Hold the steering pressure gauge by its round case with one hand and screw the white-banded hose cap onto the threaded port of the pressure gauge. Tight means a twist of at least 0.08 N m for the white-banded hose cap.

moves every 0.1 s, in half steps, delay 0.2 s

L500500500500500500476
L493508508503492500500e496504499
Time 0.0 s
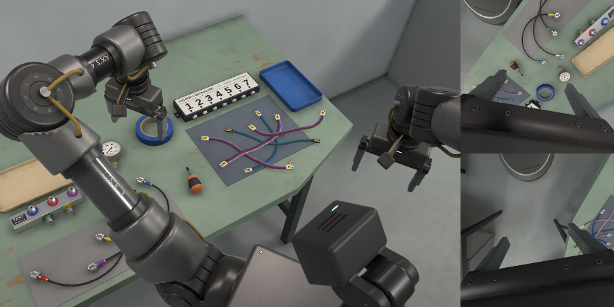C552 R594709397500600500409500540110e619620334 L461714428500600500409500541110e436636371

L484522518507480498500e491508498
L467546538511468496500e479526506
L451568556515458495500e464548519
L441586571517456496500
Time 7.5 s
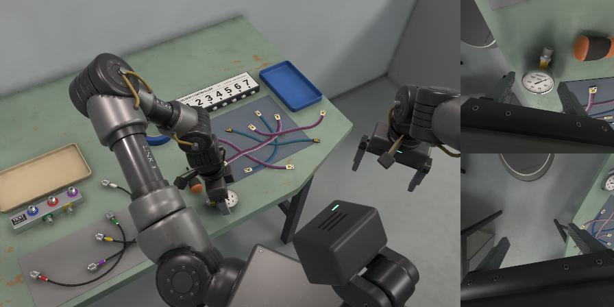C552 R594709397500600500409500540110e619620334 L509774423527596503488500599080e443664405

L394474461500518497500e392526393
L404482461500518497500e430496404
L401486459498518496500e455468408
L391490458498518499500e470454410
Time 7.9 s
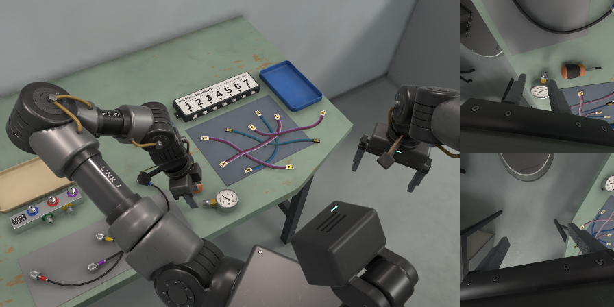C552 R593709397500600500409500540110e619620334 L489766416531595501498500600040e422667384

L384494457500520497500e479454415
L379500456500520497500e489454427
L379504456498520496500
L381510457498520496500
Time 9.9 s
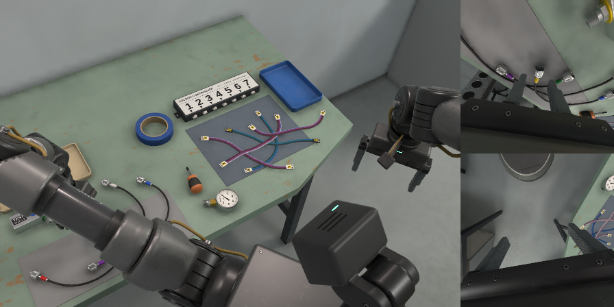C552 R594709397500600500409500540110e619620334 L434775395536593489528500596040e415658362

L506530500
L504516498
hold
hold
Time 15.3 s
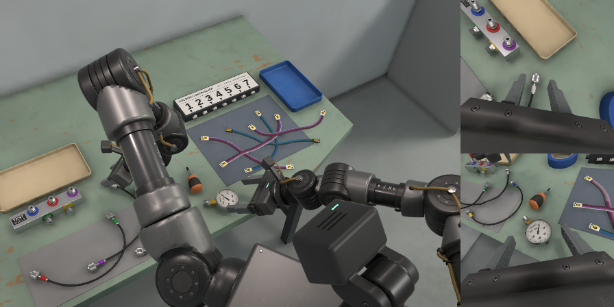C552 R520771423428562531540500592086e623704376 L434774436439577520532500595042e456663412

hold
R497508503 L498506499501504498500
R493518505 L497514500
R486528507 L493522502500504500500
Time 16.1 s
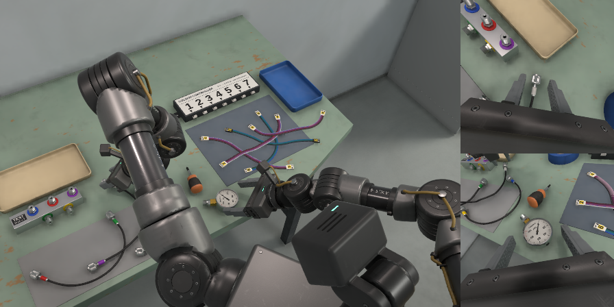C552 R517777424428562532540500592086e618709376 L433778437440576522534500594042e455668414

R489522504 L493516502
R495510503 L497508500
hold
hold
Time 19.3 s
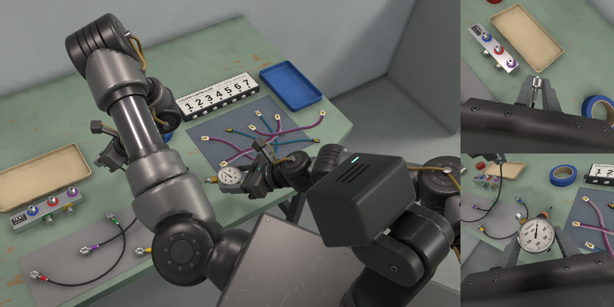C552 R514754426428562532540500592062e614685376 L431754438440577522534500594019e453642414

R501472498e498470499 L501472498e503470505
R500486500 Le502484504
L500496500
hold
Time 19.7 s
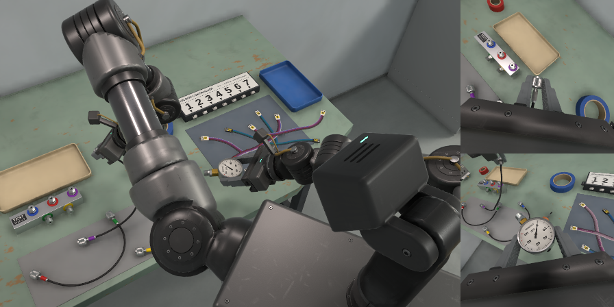C552 R514747426428562532540500592062e614678375 L431748437440577522534500594019e454636415

hold
hold
hold
hold
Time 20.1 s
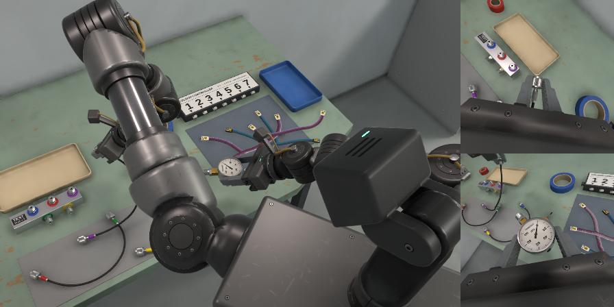C552 R513747426428562532540500592062e614679375 L431748438440577522534500594019e454636415

R501498498502498501500 L494482489496502499500
R501500498502496501500 L484462478489502498500
R503504497502494501500 L472434459480506499500
R503506497504492501500 L461416445473508500500
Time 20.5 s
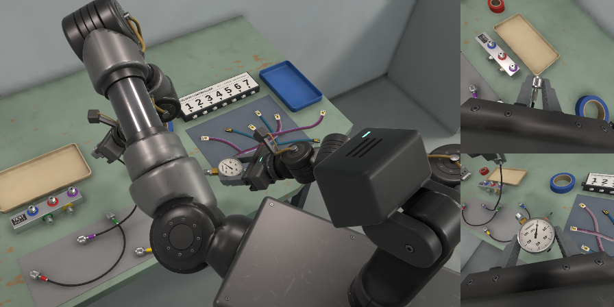C552 R514747426428562532540500592062e614679375 L431747437440577522535501594019e453636414

R505508497504492501500 L453412432472514502500
R507510498506492500500 L447416427470520503500e453426414
R506512500504492501500 L440424426469530505500e454430407
R504512498504492501500 L437430432471540506500e459436401
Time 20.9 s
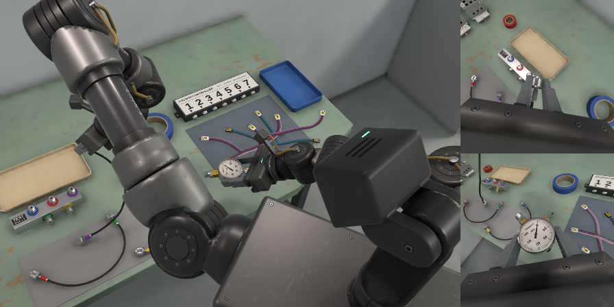C552 R514749426426561529535498593062e614680375 L424732428441580513540515590019e443623401

R504514498504494501500 L446438450472550508500
R505514497504494501500e505520497 L464440474478558510500
R505514497506492502500e507524495 L499440513485564508500
R508514499506492502500e505524497 L535440541492568506500
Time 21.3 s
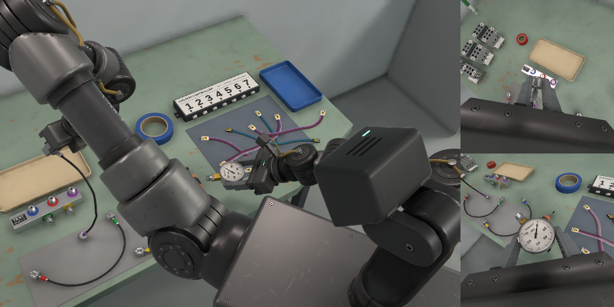C552 R515752426425560527530495595062e615682375 L412719415442580513561533572019e434610382

R507516498504492501500e504520495 L561450558499568502500
R507514501504492501500 L572464557503568500500
R504514498504492501500 L572478552505568497500
R504514498504492501500 L570486548508568494500
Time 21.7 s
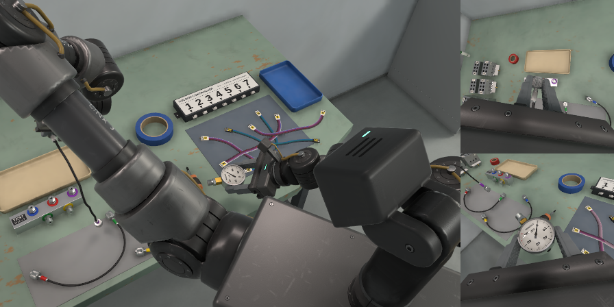C552 R516755425423558525526492596062e616686374 L416708421448579533584540537019e432603368

R504514498504492501500 L570492542508568491500
R504514498504492501500 L572494539505568491500
R504512498504492501500 L575494539505568491500
R507512498504492501500 L575492539505568491500
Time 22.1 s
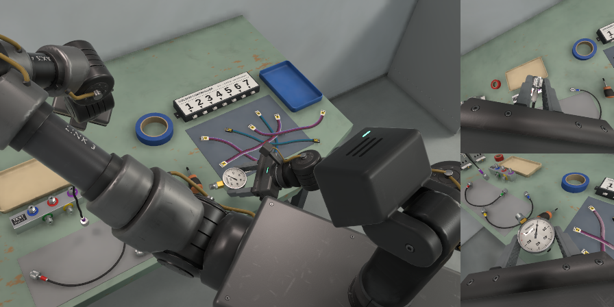C552 R517758425421557522520490597062e615689373 L430705430471579555593536498019e422609355

R506512500504492501500 L578494541504568493500
R506510500506492502500 L581494547505568494500
R501506498e500516497 L582494552509566502500
R503504500502496501500e505516494 L579494556518564510500
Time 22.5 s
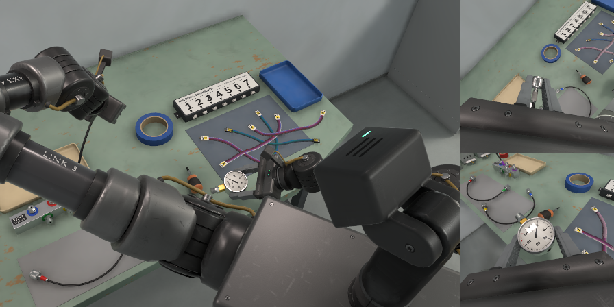C552 R518761425419556519514486598062e615691373 L447703439507577563582532452019e412622349

L575498554527558518500
L567502551534552522500
L562520554538544520500
L561542555534536516500
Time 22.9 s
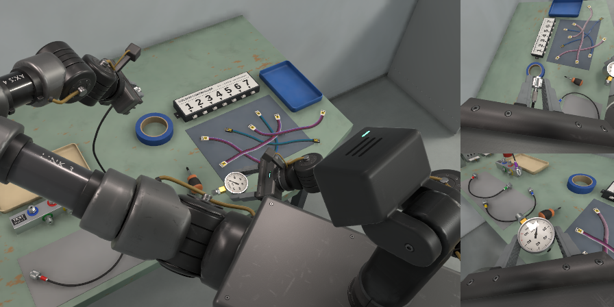C552 R518762425418555518512485598062e615693372 L462703450528570565553545428019e410632357

L561570537512522505500
L563584510487510494500
L564576460462502483500
L561560418449498477500
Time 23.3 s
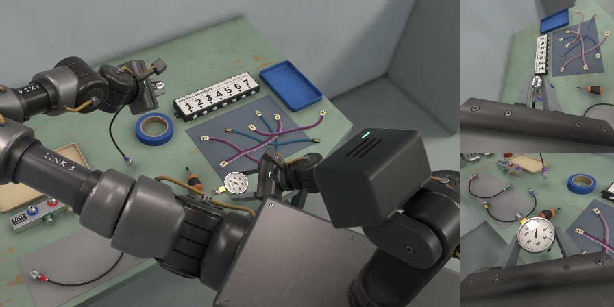C552 R518762425419555518512485598062e615693372 L472710458537562570534561428019e409644366

L555554394444498475500
L552560392443500474500
L542564406440502474500
L533566423439502473500
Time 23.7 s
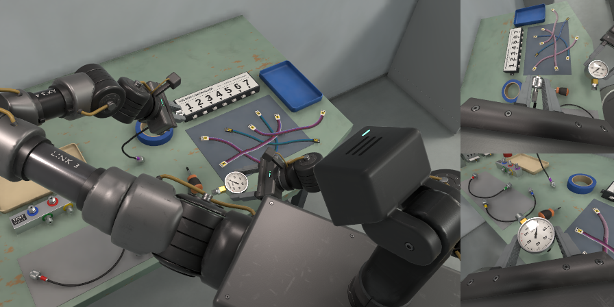C552 R518762425419555518512485598062e615693372 L485725444548575546541527413019e410652372

L528564437437502472500
L525558447437500472500
L524552454437500472500
L520548462439500473500
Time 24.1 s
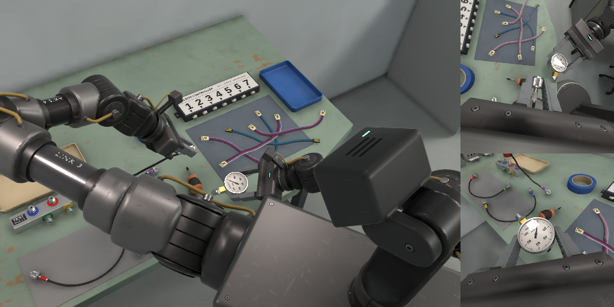C552 R518762425419555518512485598062e615693372 L491737431561578517541488410019e411657375

L520548467439500473500
L519548472439500473500
L520548475437502472500
L518548476439502473500
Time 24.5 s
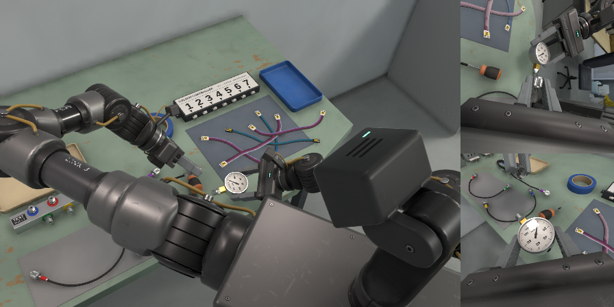C552 R518762425419555518512485598062e615693372 L495747423575565486535445424019e414672381

L518548476439502473500
L518546479440500474500
L516534485455500479500
L509520492474500488500
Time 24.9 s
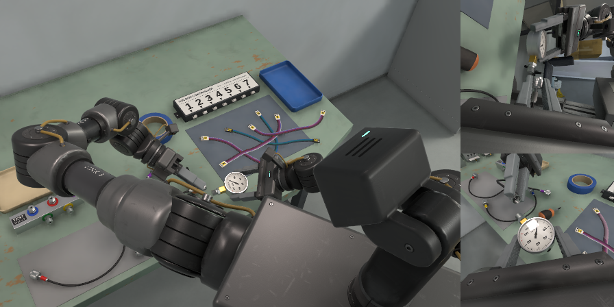C552 R518762425419555518512485598062e615693372 L499758417585535461518410460019e428696393

L504508495488502495500
hold
hold
hold
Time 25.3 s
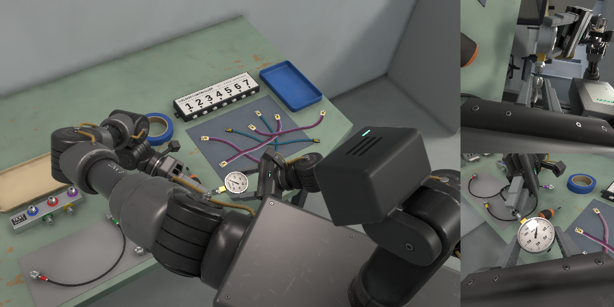C552 R518762425419555518512485598062e615693372 L501761416588520456511403477019e435700398

hold
L503500503500498500500
L505500504
L507500504
L507500504
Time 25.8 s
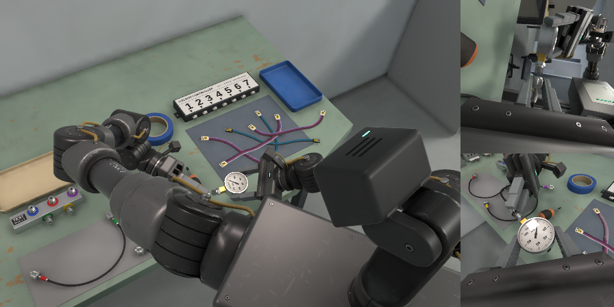C552 R518762425419555518512485598062e615693372 L501761416588520456511403477019e436700398

L510500504
L510500504
L510498504
L509500502502500501500
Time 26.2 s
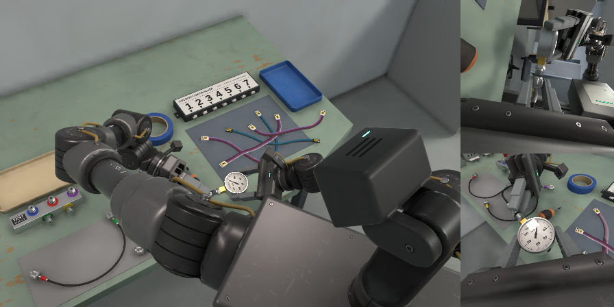C552 R518762425419555518512485598062e615693372 L503762417588520457511403477019e437701399

L507500501512500505500
L504502498522500511500
L501500498544500520500e436470449
L498502499560500528500
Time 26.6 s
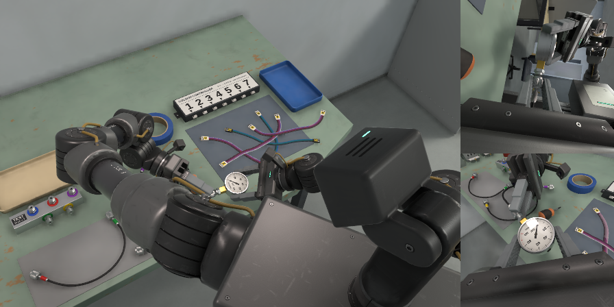C552 R518762425419555518512485598062e615693372 L504762418588522457512404475019e436701398

L498500499572500533500
L500500500572500533500
L502498501575500533500
L500500503573500532500
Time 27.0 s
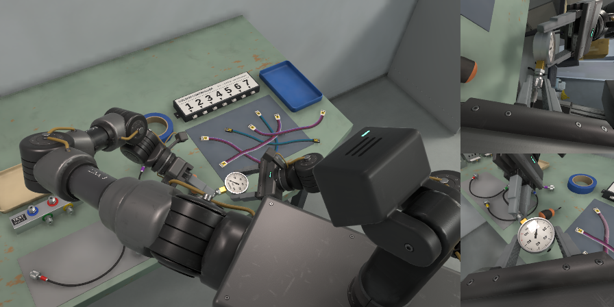C552 R518762425418555517511486598062e615694372 L504762418580554474528427437019e420690385

L499500502575500533500
L497498500573500532500
L497498500573500532500
L500498500570502532500
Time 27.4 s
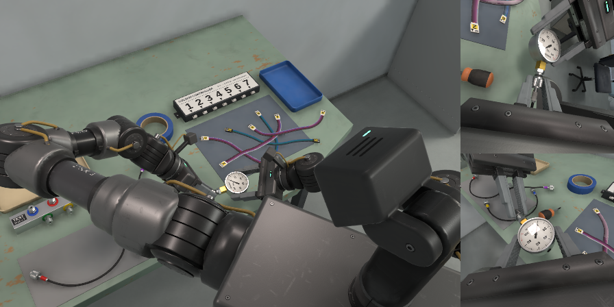C552 R518762425418555517511486598062e615693372 L504762418567574503539468414019e415680381

L500498500567502529500
L500498500557502526500
L497500500537502516500
L497500500515502507500
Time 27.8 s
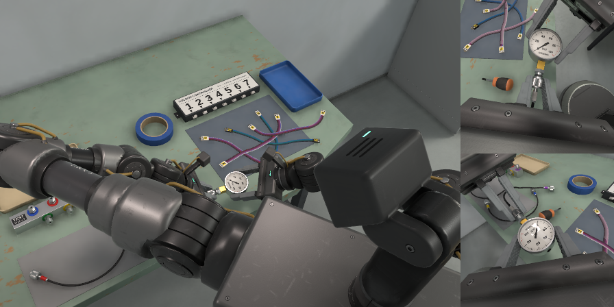C552 R518761425418555517511486598062e615693372 L504762418549575545540526412019e413680377

L500500500
hold
hold
L500500500500500500512
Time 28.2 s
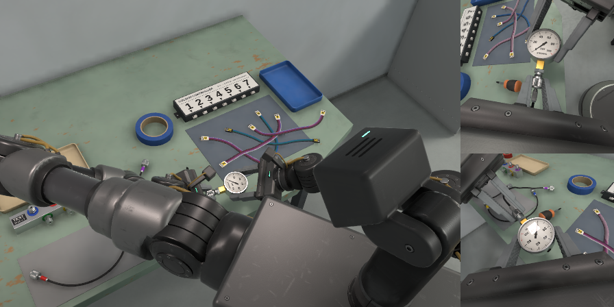C552 R518762425418555518512485598062e615694372 L504762418545572552538537416019e413683377

hold
hold
hold
hold
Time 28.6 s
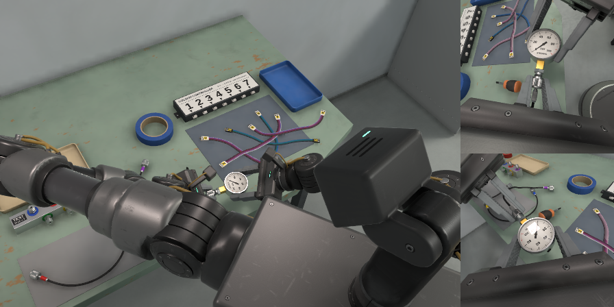C552 R518762425419555518512485598062e615693372 L504762418545572552539537416028e413683377

hold
L501500498491500495500
L501502498475500486500
L501502498455500479500
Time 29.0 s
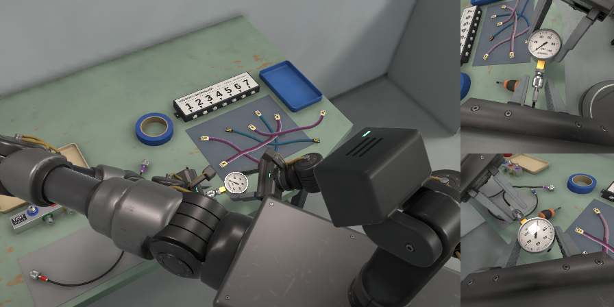C552 R518762425419555518512485598062e615693372 L504762418545572552538537415031e413683377

L500506497437502472500
L498506499423502467500
L498502496408500460500
L501498493398500456500
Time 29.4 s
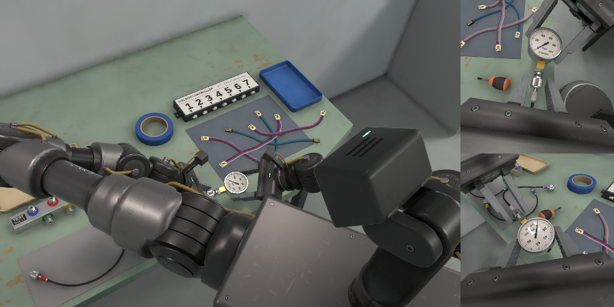C552 R518762425419555518512485598062e615693372 L504763418560577522541494409031e414677379

L501498493389500451500
L504496495389502451500
L505492497405500457500
L507492498427500465500
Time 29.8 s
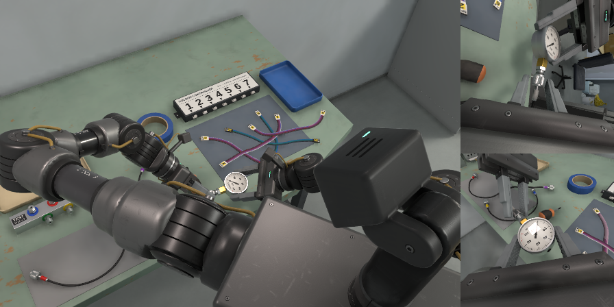C552 R518762425419555518512485598062e615693372 L503763417578558478531433433031e418686383

L505494494437502472500
L505494497453502478469
L506496502475500489500
hold
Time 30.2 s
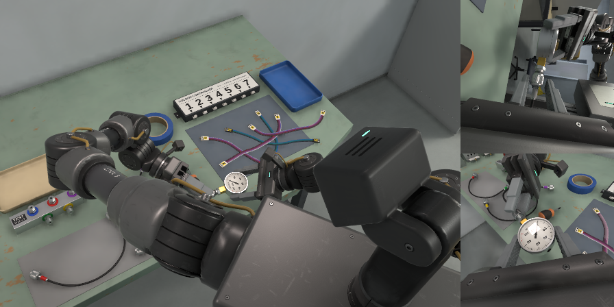C552 R518762425419555518512485598062e615693372 L504762416588521457511404475031e433701395

hold
L500498497
hold
L501500498510502504500
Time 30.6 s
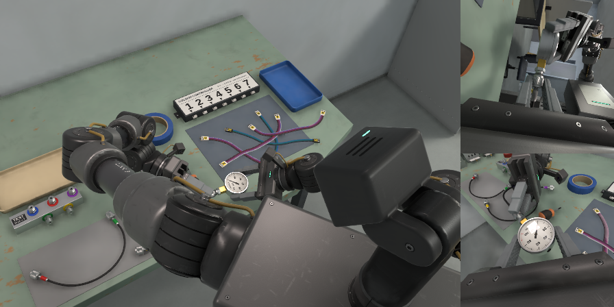C552 R518762425418555518511485598062e615693372 L504762416588516456509402481019e439703400

L501502498529502512500e450490459
L500502497544500520500
L498500499550498522500
L498500499550500522500
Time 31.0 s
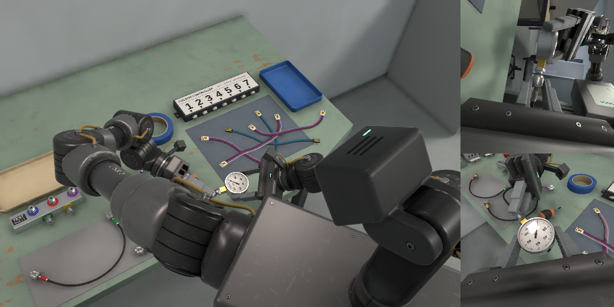C552 R518762425418555517511486598062e615694372 L504762417587526458513406470019e436702397

L499504502569500531500
L499506504591500542500
L497502503607498548500
L497498503608498549500
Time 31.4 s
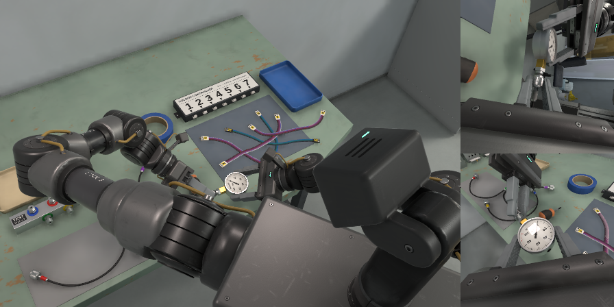C552 R518762425418555517511486598062e615694372 L504763417577560481531437429019e419689383

L497496503601500545500
L499498504586500538500
L500498506572502531500
L502498504566502528512
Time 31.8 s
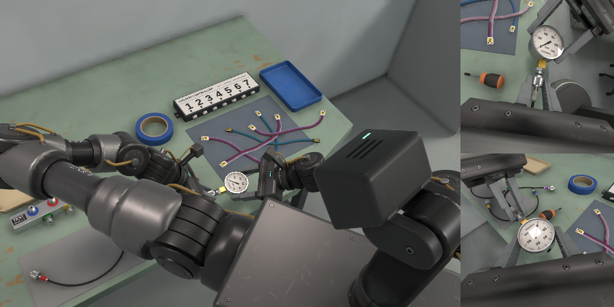C552 R518761425418555517511486598062e615693372 L504763418555578531541507409019e413678378

L499498502548502521500
L498498499523500510500
hold
hold
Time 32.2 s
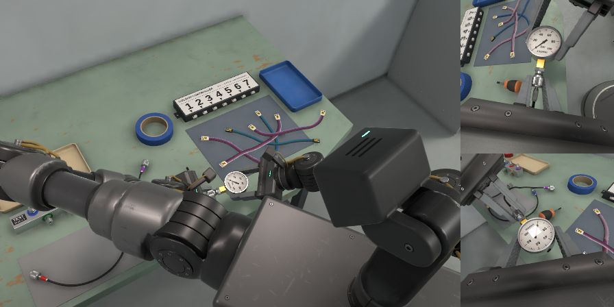C552 R518762425418555518511485598062e615693372 L503763418544571556538542417031e413686375

L504502498482502490500
L504502498459502480500
L501500498439500473500
L498502496427500471500
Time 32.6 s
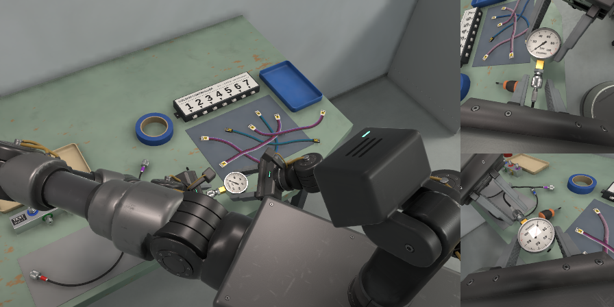C552 R518762425419555518512485598062e615693372 L504763418547572551539535415031e413685375

L498502493414500465500
L498500493401502459500
L499498492392502454500
L501496493386500451500
